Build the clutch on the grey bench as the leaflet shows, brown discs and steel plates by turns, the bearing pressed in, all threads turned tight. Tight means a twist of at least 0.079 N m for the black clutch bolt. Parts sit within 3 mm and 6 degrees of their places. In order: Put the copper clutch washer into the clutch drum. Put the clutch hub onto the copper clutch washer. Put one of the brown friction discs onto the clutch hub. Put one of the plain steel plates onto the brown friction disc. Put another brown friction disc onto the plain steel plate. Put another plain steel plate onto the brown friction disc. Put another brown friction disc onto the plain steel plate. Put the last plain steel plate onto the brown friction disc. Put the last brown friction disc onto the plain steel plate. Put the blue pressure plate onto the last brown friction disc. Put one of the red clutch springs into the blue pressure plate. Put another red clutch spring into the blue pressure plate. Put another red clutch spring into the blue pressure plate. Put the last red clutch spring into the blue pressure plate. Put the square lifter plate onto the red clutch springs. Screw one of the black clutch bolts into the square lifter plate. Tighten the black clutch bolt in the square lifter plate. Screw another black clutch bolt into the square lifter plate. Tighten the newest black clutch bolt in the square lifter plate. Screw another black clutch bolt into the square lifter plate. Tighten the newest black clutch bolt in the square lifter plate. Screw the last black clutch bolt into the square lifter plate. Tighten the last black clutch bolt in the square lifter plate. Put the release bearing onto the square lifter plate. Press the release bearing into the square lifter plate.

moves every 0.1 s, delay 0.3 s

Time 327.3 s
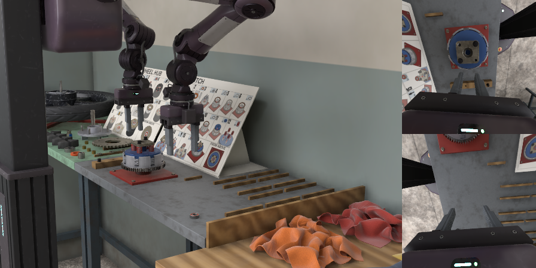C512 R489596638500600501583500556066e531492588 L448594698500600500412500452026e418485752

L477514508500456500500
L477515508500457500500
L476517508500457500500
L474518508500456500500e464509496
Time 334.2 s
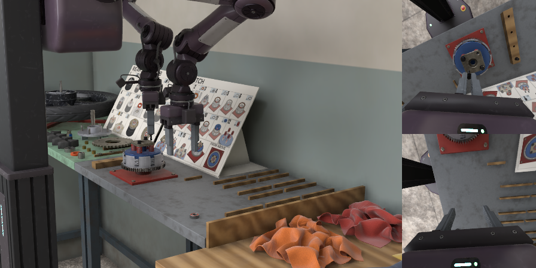C512 R489596638500600500583500555066e531492588 L463593684500600500490499599009e433495744

L499505500
L499505500500499500500
L498506500
L498505500
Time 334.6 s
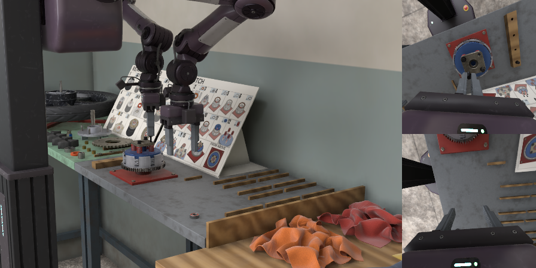C512 R489596638500600501583500556066e531492588 L463594684500600499483501599009e432496744

L498505500
L498505500
hold
hold
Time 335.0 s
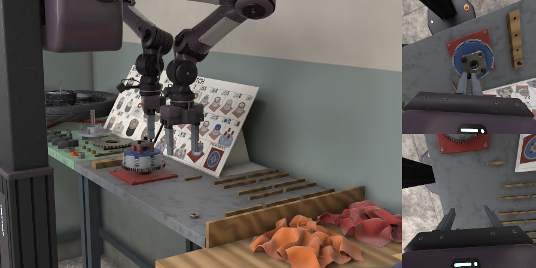C512 R489596637500600501583500555066e531492588 L463596684500600500483500598009e432497744

L498500501500525500500e503494500
L498500501500549500500
L498500501500556500500e509485498
L498500501500557500500
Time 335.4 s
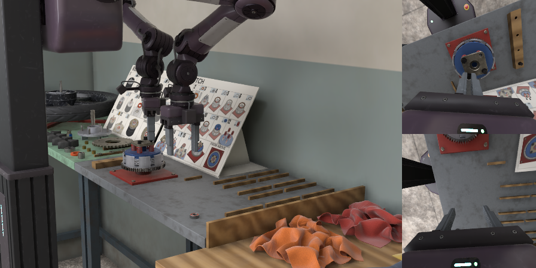C512 R489596637500600501583500555066e531492588 L463597684500600500488500599009e432498744

L498500501500558500500
L497500500500558500500e510486495
L497500500500557499500
L497500500500557500500e511483494
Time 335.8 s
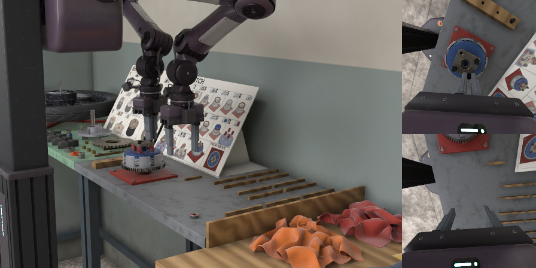C512 R489596637500600501583500555066e531492588 L463597684500600500567500574009e435493743

L497500501500557500500
L497500501500557500500e504492498
L497500501500558500500
L497500501500558500500e500500499
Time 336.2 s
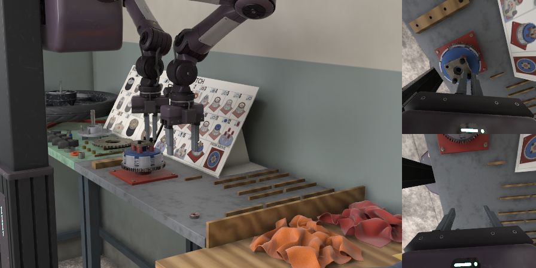C512 R489596638500600501583500555066e531492588 L463598684500600499600500497009e440486741

L497500501500557500500e499501501
L497500501500557500500e499501501
L497500500500558500500e499502501
L497500501500557500500e499500502
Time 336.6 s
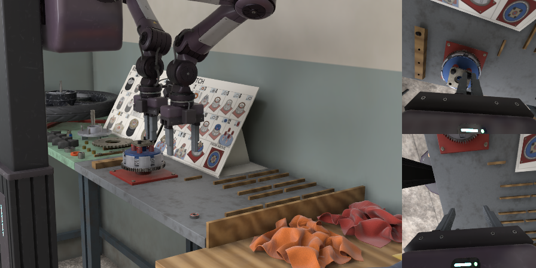C512 R489597637500600501583500556066e531492588 L463598684500600499562500421009e441483740

L497500501500557500500e500499501
L497500501500557500500e500499501
L497500501500558500500e498502502
L497500501500558500500
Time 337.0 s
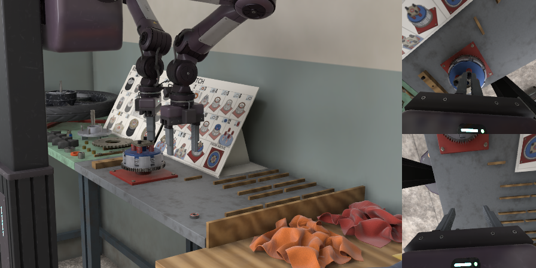C512 R489596637500600501583500555066e531492588 L463598684500600499480499402009e441484740

L497500501500557500500e500499501
L497499501500557500500e500501500
Re500498502 L497499501500557500500e499502501
L498499501500554500510
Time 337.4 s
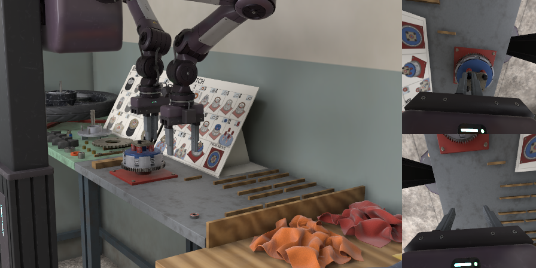C512 R489596637500600501583500556066e531492588 L463598684500600500412500453009e442483740

L498500500500534500508
hold
hold
hold
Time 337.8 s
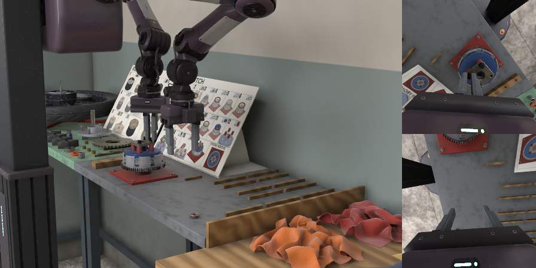C512 R489596638500600501583500556066e531491588 L463598684500600499405501531009e441483740

L499499500
L499499500500496500500
L499499500500476500500
L499500500500454500500
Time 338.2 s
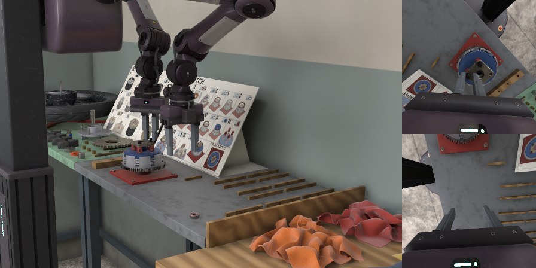C512 R489596638500600501583500556066e531492588 L463598684500600499406500534017e442482739

L499500500500445500500
L499500500500444500500
L499499499500444500500
L499499499500443500500
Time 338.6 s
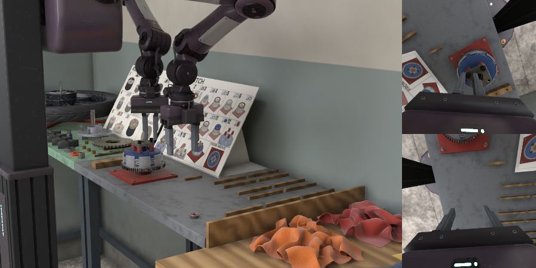C512 R489596637500600501583500556066e531492588 L463598684500600499401500488017e440485741

L499500499501443500500
L499500500500444501500
L499499500500443500500
L499499500500443500500
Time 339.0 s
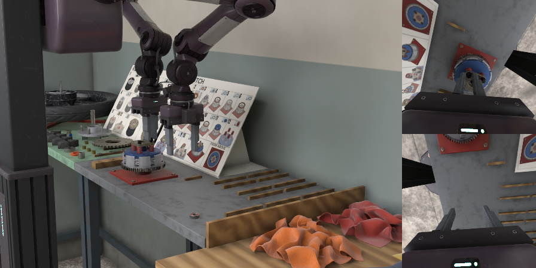C512 R489596638500600501583500556066e531492588 L463597684500600499445500416017e435492743

L499500499500444500500e494510500
L499500500501443500500
L499500500500443500500
L499500499500444500500
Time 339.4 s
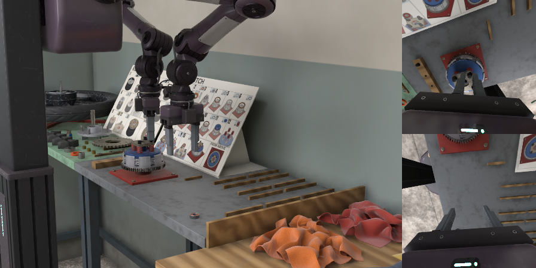C512 R489596638500600500583500555066e531492588 L463597684500600499529499404017e431499744

L499499499500444500500e499504499
L500499500500443500500e502497500
L500499500500443500500e501500499
L499500499500444501500e502498500
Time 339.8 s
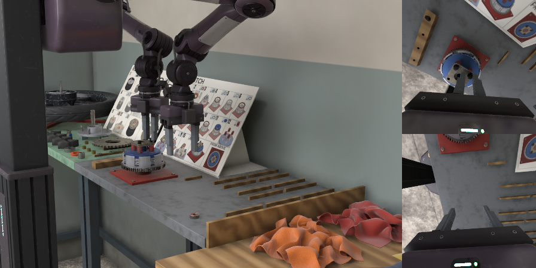C512 R489596638500600500583500556066e531492588 L463598684500600500592500460017e428504744

L499500499500444500500
L499499499500443500500e500500500
L498500500500443500500e502497500
L500499500500443500500
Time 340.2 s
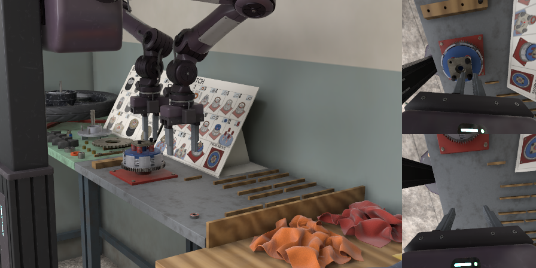C512 R489596638500600501583500556066e531492588 L463597684500600500589500545017e428503744

L499499499500443500500e501500499
L499500500500447500483e502497500
L499500500500468500500
L499499499500489500500
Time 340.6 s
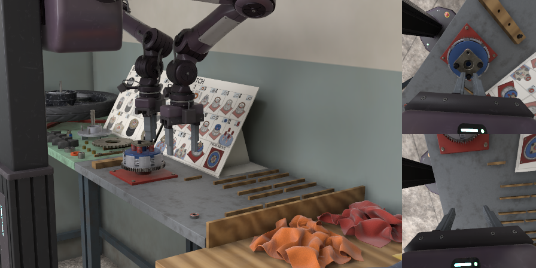C512 R489596638500600500583500556066e531492588 L463598684500600500523500597017e428504744

hold
L499499499500500500500
hold
L499500500500504500500
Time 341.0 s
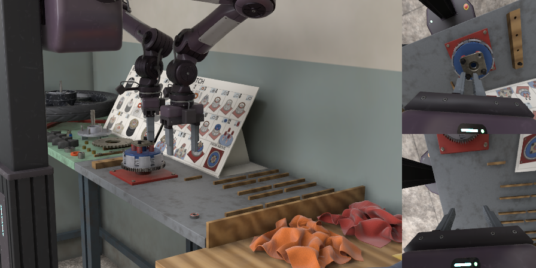C512 R489596638500600500583500556066e531492588 L463597684500600500483500599013e428504744

L499500501500524500500
L499500501500546500500
L499500500500555500500e507489500
L499500500500556500500
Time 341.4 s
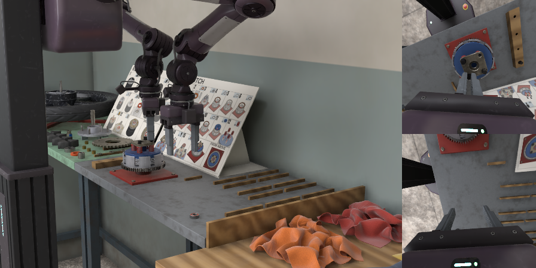C512 R489596637500600501583500556066e531492588 L463597684500600500491500600009e428504744

L499500500500557500500e509486499
L499500499500557500500
L498500499500557500500
L498500499500557500500e508487498
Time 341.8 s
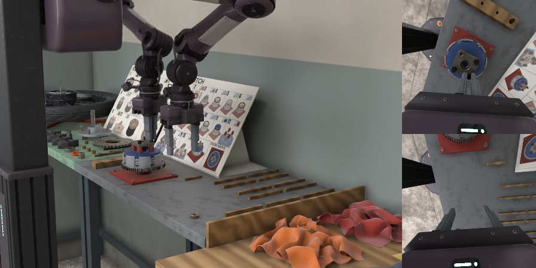C512 R489596638500600500583500556066e531492588 L463598684500600500567500574009e431500744

L498500500500557500500
L497500499500556500500e510485496
L497500499500556500500
L497500500500557500500
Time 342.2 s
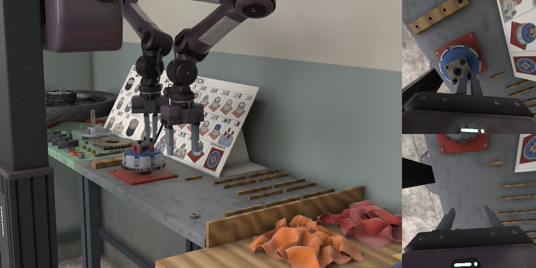C512 R489596638500600501583500555066e531492588 L463598684500600500600500496009e435494743

L496500500500557500500e509486494
L496500500500557500500e510484493
L496500500500557500500e504493497
L496500500500557500500e500499500
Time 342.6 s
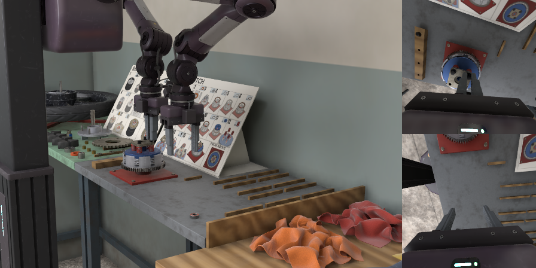C512 R489596637500600501583500556066e531492588 L464598684500600500561499421009e439487741

L496500501500557501500e498504500
L496501501501557501500e501502500
L496501501501557500500e502499499
L496501501500557500500e499500500
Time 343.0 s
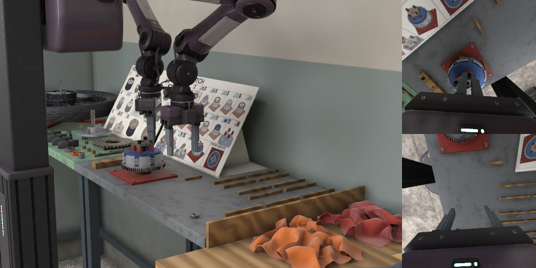C512 R489596637500600501583500556066e531492588 L464597684501600499479500402009e441483740

L497501502500556501500e499501501
L497501502501557501500e500504500
L497501502501557500500
L497500502500553500510
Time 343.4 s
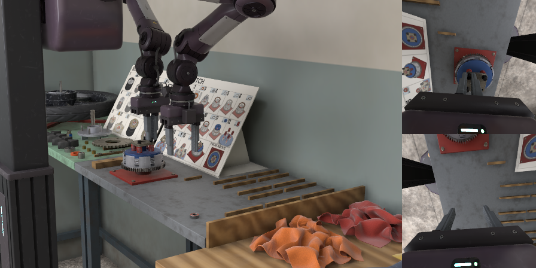C512 R489596637500600501583500555066e531491588 L463598684501600499411500454009e441483740

L497500502500532500508
L498500502501511500500
hold
hold
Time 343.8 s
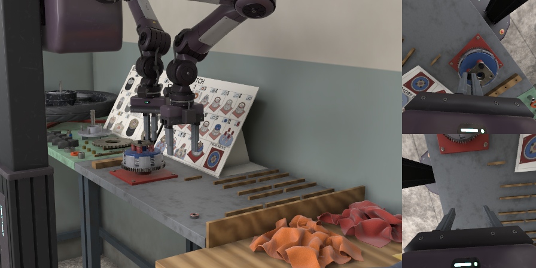C512 R489596637500600501583500556066e531492588 L463598684500600499405500531009e442482739

L499500500500499500500
L499500499
hold
hold
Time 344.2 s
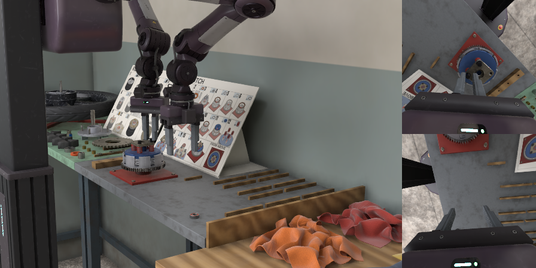C512 R489596638500600500583500556066e531492588 L463598685500600500406500535017e443481738

hold
L499499500500476500500
L499499500500452500500
L499500500500444500500
L499500500500443500500
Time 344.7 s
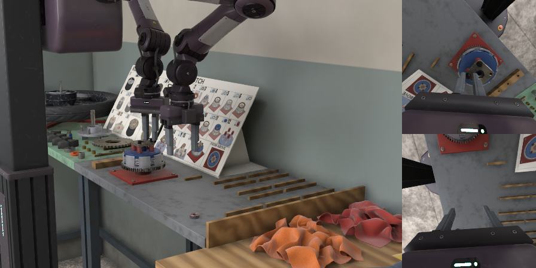C512 R489596638500600501583500556066e531492588 L463598684500600500406500535017e443481738

L499500500500443500500
L499499499500444500500
L499499499500444500500
L499500499500443500500
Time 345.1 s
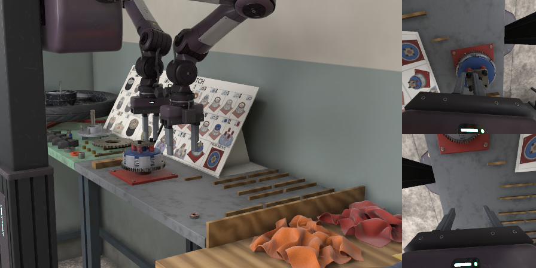C512 R489596638500600501583500556066e531492588 L463598684500600500410500457017e438488742

L499500500500443500500e493511501
L499500500500443500500
L499500499500443500500
L499500500501444501500
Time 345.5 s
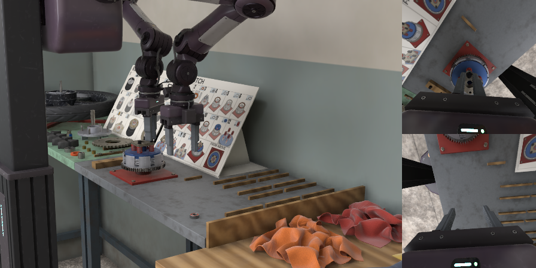C512 R489596638500600501583500556066e531492588 L463598684500600499475499403017e434495744

L499499500501444501500
L499499499500443500500
L499499499500443500500e494509500
L499500499500444500500e500501500
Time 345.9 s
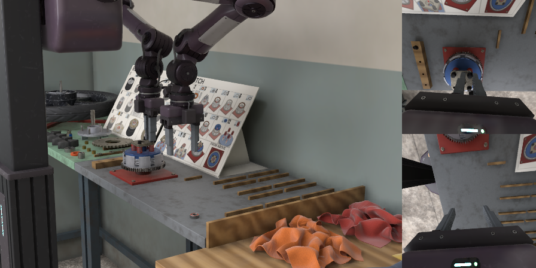C512 R489596638500600500583500555066e531492588 L463598684500600500558500419017e430500744

L500500500500444500500e502498499
L499499499500443500500e500500500
L499499499500443500500e501498500
L499500500500443500500
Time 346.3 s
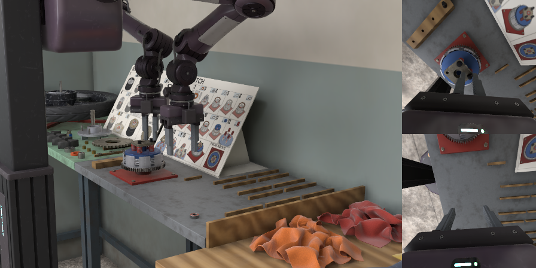C512 R489596638500600500583500556066e531492588 L463598684500600499600500492017e428504744

L499499500500443500500e501499499
L499499500500444501500e503498499
L500499499500444500500
L499500499500447500483
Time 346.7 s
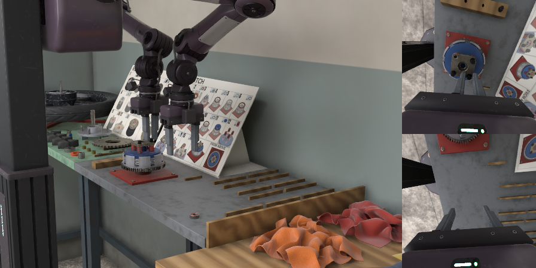C512 R489596638500600501583500555066e531492588 L463598684500600499570500572017e427504744

L498500500500467500500
hold
hold
L500499499500500500500
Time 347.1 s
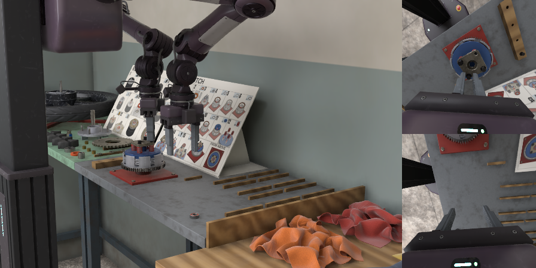C512 R489596638500600501583500556066e531492588 L463598684500600500493500600017e426506744

hold
L499500500500504500500
L499499500500524500500e505492500
L499499500500546500500
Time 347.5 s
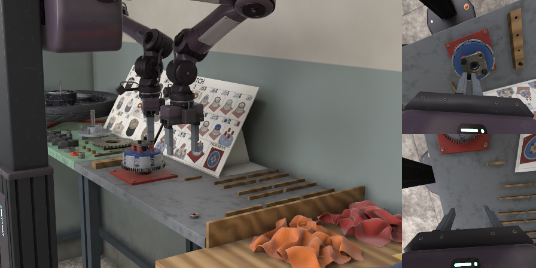C512 R489596637500600501583500556066e531492588 L463598684500600500483500599009e426507744

L499499500500555500500
L499499500500557500500e508488500
L499499499500557500500
L499499499500557500500
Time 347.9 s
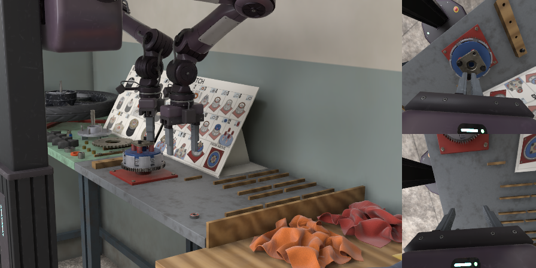C512 R489596638500600500583500555066e531492588 L463598684500600500519500598009e428504744

L499499499500556500500e509487499
L498499499500556500500
L498500499500557500500e510486497
L497500499500557500500
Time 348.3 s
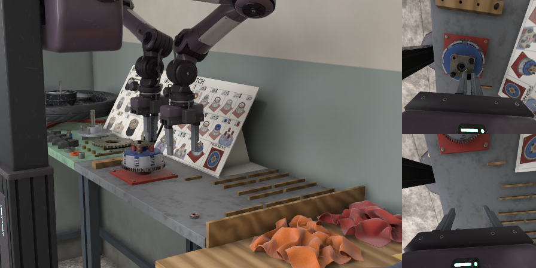C512 R489596638500600500583500556066e531492588 L463598684500600500588500548009e431500744

L497500499500557500500
L497500499500557500500e509486497
L496500499500557500500
L496500500500556500500
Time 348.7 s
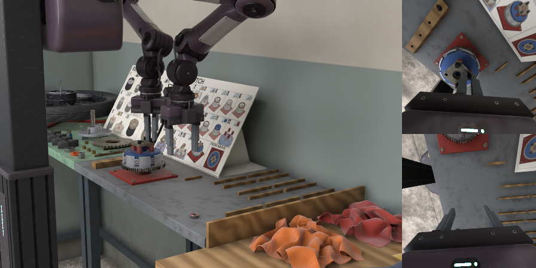C512 R489596638500600500583500555066e531492588 L463598684500600500593500464009e435493743

L496500500500556501500e510485495
L496500500500557501500e510485495
L496500500500557500500e503494498
L496500501500557500500e498501501
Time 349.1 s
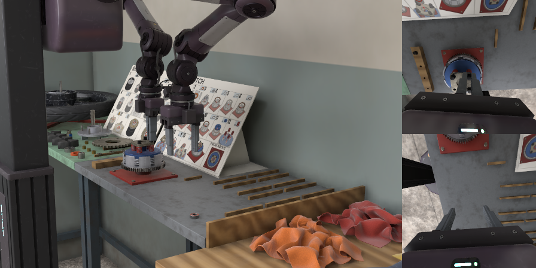C512 R489596637500600501583500555066e531492588 L464598684501600500533500405009e439487741

L496500501501557501500e501501500
L496500501501557501500e502500499
L496500502500556501500e500499498
L497500502500556501500e498502501
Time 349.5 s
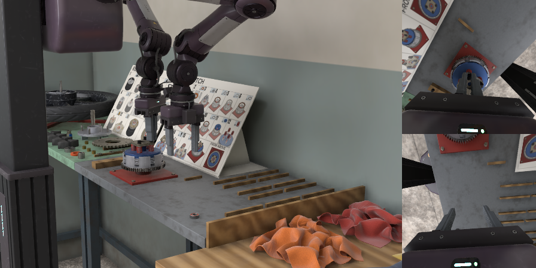C512 R489596637500600501583500555066e531492588 L464598684501600499448500414009e441484740

L497500502501557500500
L497500502501553500510
L498500502501532500508
hold
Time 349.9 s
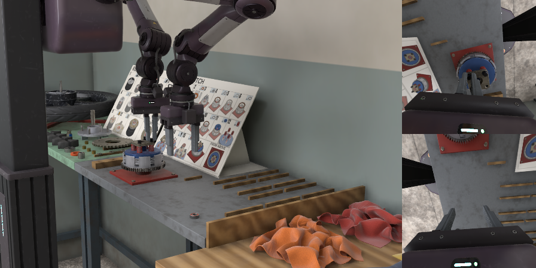C512 R489596637500600501583500556066e531492588 L463598684500600499401500484009e441484740

L498500502500501501500
hold
hold
L499500499501496500500
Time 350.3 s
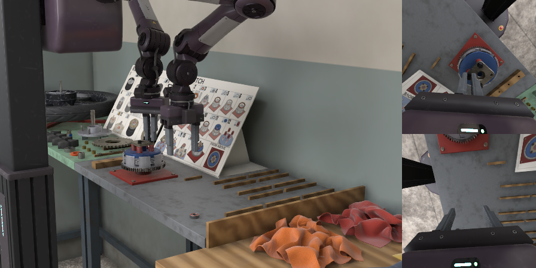C512 R489596637500600501583500556066e531492588 L463598684500600500406501535016e443481738

L500500499501476500500
L500499499500454500500
L499499500500445500500
L498500500500444500500
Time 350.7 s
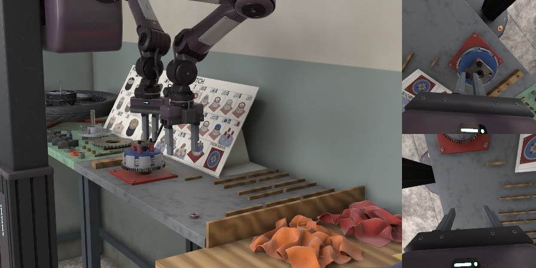C512 R489596638500600500583500556066e531492588 L463598684500600500405500532017e443481738

L498500500500443500500
L499500500500443500500
L500499499501444500500
L500499499501444500500
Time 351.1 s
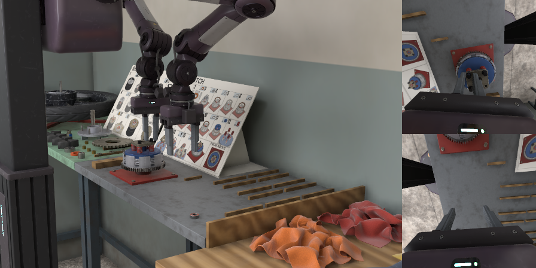C512 R489596638500600501583500556066e531492588 L463598684499600500410499457017e439488741

L499500500500443500500
L499500500500443500500e492511502
L499500500500443500500
L499499499500443500500
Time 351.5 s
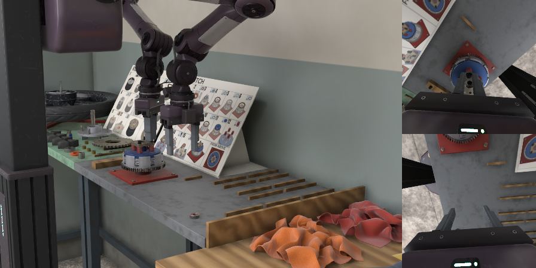C512 R489596638500600501583500556066e531492588 L463598684499600500475500403017e434495743

L499499499501444500500
L499500499501444500500e495511499
L499500499500443500500
L499499500500443500500e498503500
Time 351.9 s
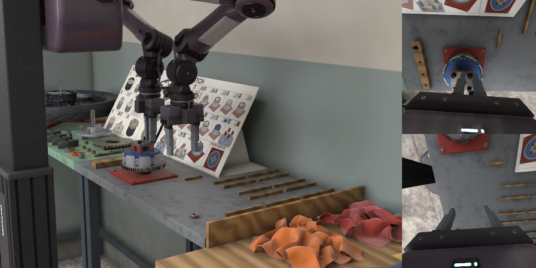C512 R489596638500600500583500555066e531492588 L463598684500600499558499419017e430500744

L499499500500443500500e502498499
L499500499500444500500
L499500499500444500500e501499500
L499500500500443500500
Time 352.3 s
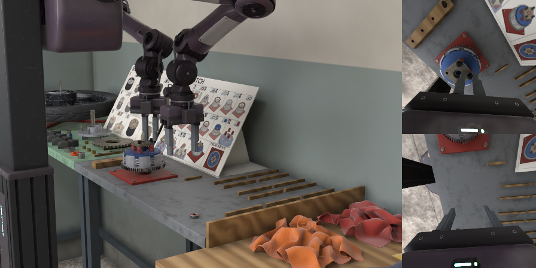C512 R489596638500600500583500556066e531492588 L463598684500600500600500493017e428504744

L500499500500443500500e502497500
L499499499500443501500e502497501
L499499499500443500500
L499500499500447500483e495508500
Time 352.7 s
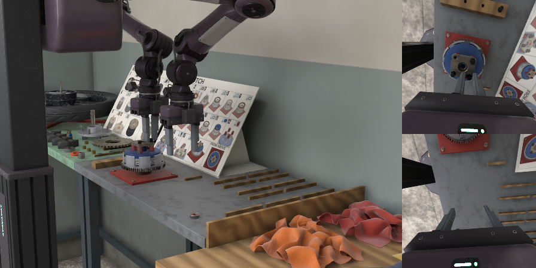C512 R489596638500600500583500556066e531492588 L463598684500600500570500571017e427505744

L498500500500468500500
L499499500500489500500
hold
hold
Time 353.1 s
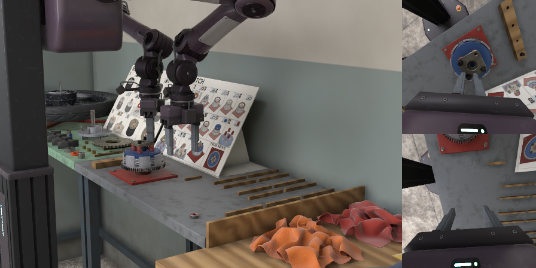C512 R489596638500600500583500556066e531492588 L463598684500600500492500600017e427506744

hold
hold
hold
L499500500500524500500
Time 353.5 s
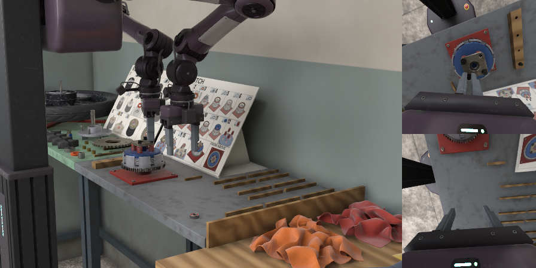C512 R489596637500600501583500556066e531492588 L463598684500600500483500598009e427506744

L499500500500549500500
L499500500500556500500e507488501
L499500500500556500500
L499500499500557500500
